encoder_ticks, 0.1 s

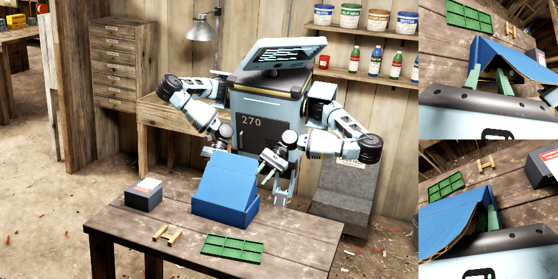R joints 123 23 -126 128 -146 78 127, 475 -102 131, 76 0 -65, -6 -100 -6, 3. L joints 92 51 -89 138 -149 66 96, 446 116 157, 67 -35 -65, -15 -92 35, 35. Torso joints 480. Base. Camera 1999 573 1032, -84 -37 -40, -42 91 4
3445,2308,610,3508,388,2934,3497,3,3093,2634,1030,3614,356,2800,3140,35,480,0,0,2048

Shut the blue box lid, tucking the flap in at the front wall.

3445,2309,610,3508,387,2933,3498,3,3105,2727,1064,3576,582,2609,3070,35,480,0,0,2048
